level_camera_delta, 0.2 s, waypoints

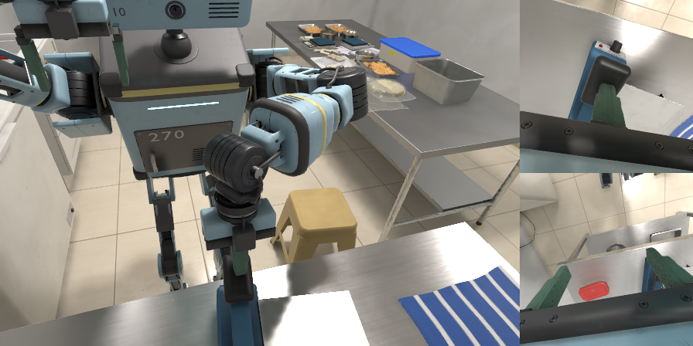R -276 225 507, 0 100 0, 96 0 30, 110. L -10 476 332, 4 99 -14, 95 0 30, 0. Camera 628, 3 63 78, 100 -5 0

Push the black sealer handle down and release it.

R500500500 L502458488500500500500
